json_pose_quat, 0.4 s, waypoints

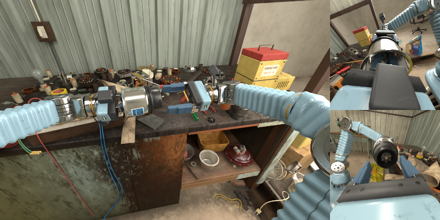R 445 -98 187, -1 100 -1, 96 1 29, 80. L 444 -14 190, 0 -100 0, -89 0 -45, 20. Camera 59 -16 416, 81 -15 -57, -18 -98 0
{"right": {"position": [0.445, -0.098, 0.187], "rotation": [0.420, -0.420, -0.572, -0.566], "gripper": 0.080}, "left": {"position": [0.444, -0.014, 0.190], "rotation": [0.372, 0.370, -0.602, 0.602], "gripper": 0.020}}

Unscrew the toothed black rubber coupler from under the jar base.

{"right": {"position": [0.446, -0.090, 0.188], "rotation": [0.420, -0.419, -0.572, -0.566]}, "left": {"position": [0.445, -0.014, 0.191], "gripper": 0.000}}
